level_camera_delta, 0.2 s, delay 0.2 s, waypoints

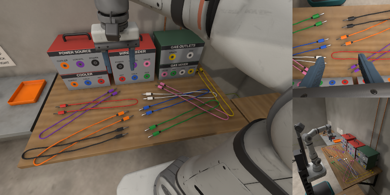R -79 236 351, -3 100 6, -97 -1 -23, 58. Base. Head -15 47. Camera 624, 0 73 69, 100 0 0

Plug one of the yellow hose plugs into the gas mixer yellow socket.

R591541578503500500500 B501500500 E502499
